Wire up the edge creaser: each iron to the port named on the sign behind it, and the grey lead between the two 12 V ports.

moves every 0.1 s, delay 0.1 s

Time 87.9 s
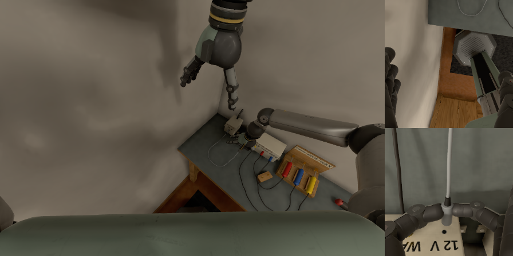C553 R576677355504599514420495559006t500485627i523585643m500510629r477586642e619574298 L509555328491599505577510437126t500576645i523426647m500426647r477426647e449477282

R501502500r500497502
Rr500495503
hold
Rr500498501
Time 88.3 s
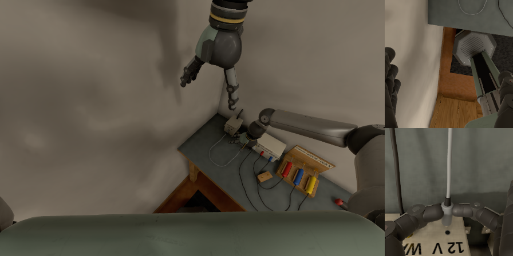C553 R578679356504599514420495559006t500485627i523584643m500510629r477584642e619575298 L509555328491599505577510437126t500576645i523426647m500426647r477426647e449477282

hold
R501500501500499500500
R504500505500498500500
R505500507
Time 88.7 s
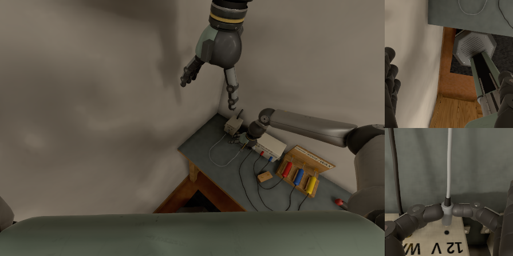C553 R579679357504599514419495559006t500485627i523584643m500510629r477582644e619575298 L509555328491599505577510437126t500576645i523426647m500426647r477426647e449477282

R504500505
R503500504
R504500504
R504500505
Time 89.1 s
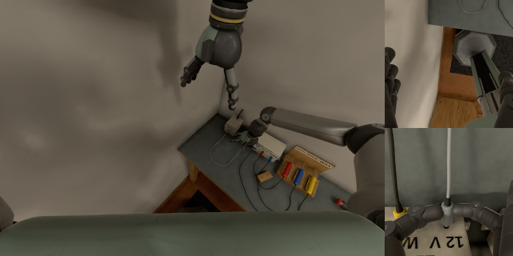C553 R581679359504599514419495558006t500485627i523584643m500510629r477582644e619575299 L509555328491599505577510437126t500576645i523426647m500426647r477426647e449477282

R506500507
R507500508
R509500510
R508501509
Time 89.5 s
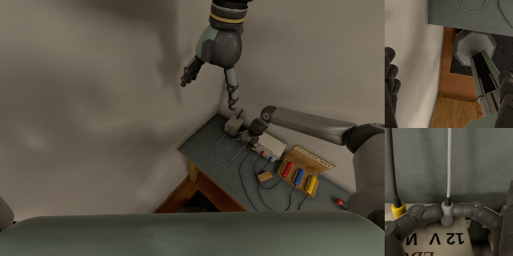C553 R582679362504599514418495558006t500485627i523584643m500510629r477582644e619575300 L509555328491599505577510437126t500576645i523426647m500426647r477426647e450477282

R507500508
hold
hold
R502500502
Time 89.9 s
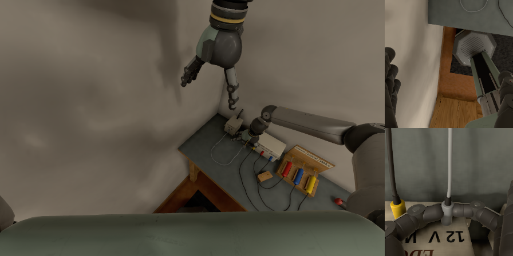C553 R583679362504599513418495558006t500486627i523584643m500510629r477582644e619575300 L509555329491599505577510437126t500576645i523426647m500426647r477426647e451477283

R497500497
R497501496
hold
R498500497
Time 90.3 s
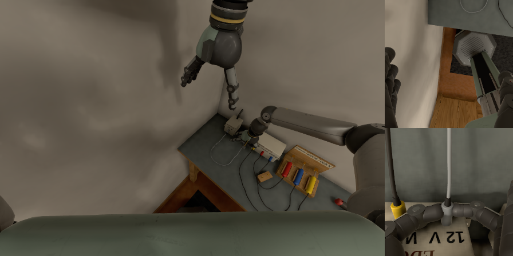C553 R582679361504599514419495558006t500486627i523584643m500510629r477582644e618575299 L509555328491599505577510437126t500576645i523426647m500426647r477426647e449477282

hold
Rt500513492i500504498m500479486r500499500
R498500498t500505497i500501499m500492496
R498499498t500499500i500499500m500499500r500501500
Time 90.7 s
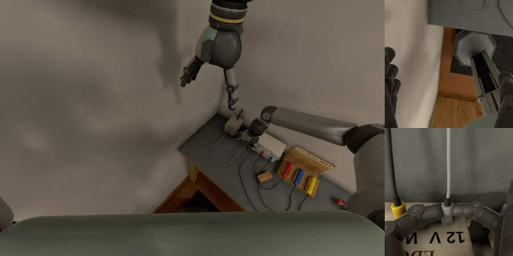C553 R582679361504599514419495558006t500485627i523584643m500510629r477582644e619575298 L509555328491599505577510437126t500576645i523426647m500426647r477426647e449477282

Ri500499501m500500499r500501500
R497498497t500500499m500500499
R495492495t500500499m500500499
R493484492t500498500i500502499m500503500r500503498
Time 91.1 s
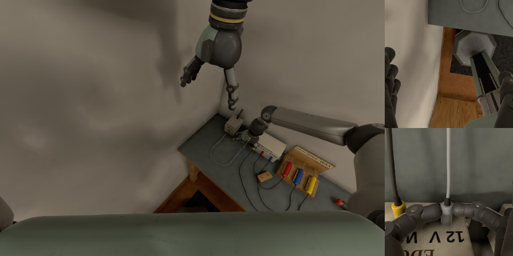C553 R581678360504599514419495558010t500483628i523585643m500511630r477583644e619575298 L509555328491599505577510437126t500576645i523426647m500426647r477426647e449477282

R489475486503501500500t500493501i500508495m500508501r500509494
R484469481507501501500t500493501i500509494m500509501r500511493e515485487
R481466475510502501500t500495501i500512491m500507501r500512492
R479466471513504502500r500511491
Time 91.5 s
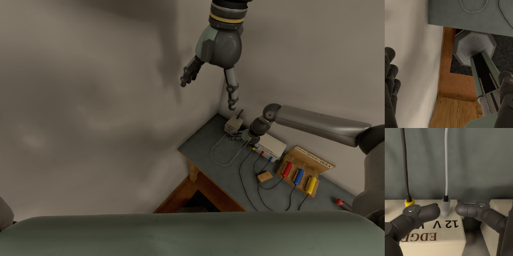C553 R577668355503598519419492558020t500479628i523590639m500517630r477589639e623570295 L509555328491599505577510437126t500576645i523426647m500426647r477426647e449477282

R478469469514504502500i500505496r500509493
R476471468515504502500i500504497m500501500r500506494
R476475468514503503500i500504497
R477478469513503503500r500501499
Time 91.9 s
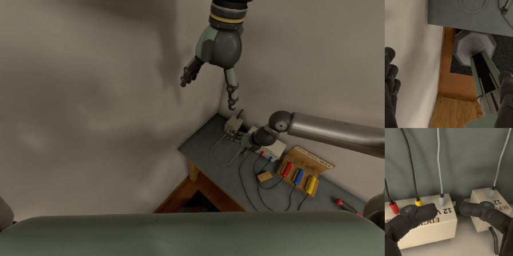C553 R568654343503592539423478559025t500477629i523596635m500520630r477601630e630567286 L509555328491599505577510437126t500576645i523426647m500426647r477426647e449477282

R482484475510502502500i500504496
R487490482507501501500i500504496r500502498
R493495490r500504496
R497499496501500500500
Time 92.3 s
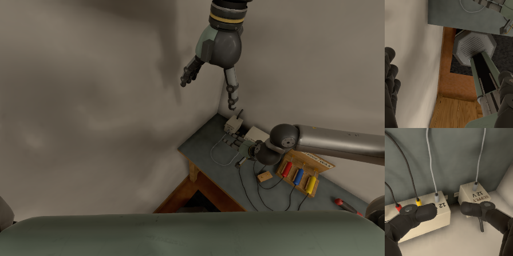C553 R561646333501585553426466557026t500477629i523598633m500521630r477600632e631568285 L509555328491599505577510437126t500576645i523426647m500426647r477426647e449477282

Rr500504496
hold
hold
hold
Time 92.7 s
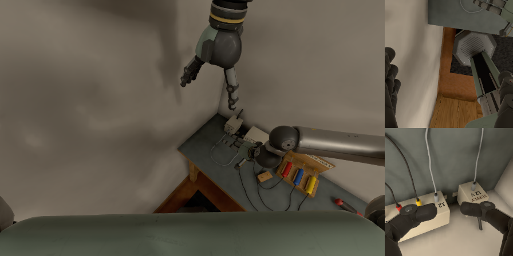C553 R560646332501585553426465557026t500477629i523598633m500521630r477599632e631568285 L509555328491599505577510437126t500576645i523426647m500426647r477426647e449477282

hold
hold
hold
hold
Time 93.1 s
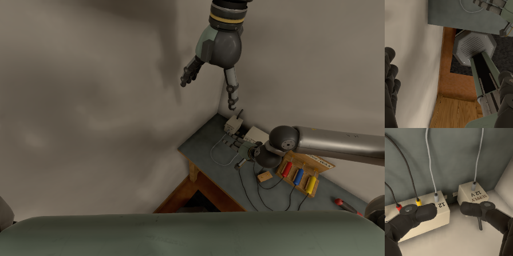C553 R560646332501585553426465557026t500477629i523598633m500521630r477599632e631568285 L509555328491599505577510437126t500576645i523426647m500426647r477426647e449477282

hold
hold
hold
hold
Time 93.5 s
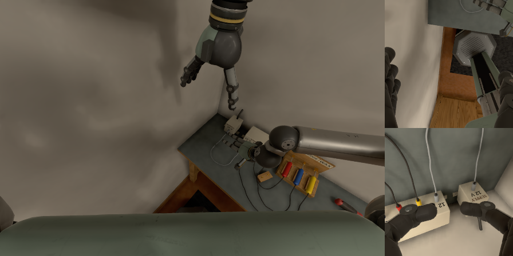C553 R560646332501585553426465557026t500477629i523598633m500521630r477599632e631568285 L509555328491599505577510437126t500576645i523426647m500426647r477426647e449477282

done
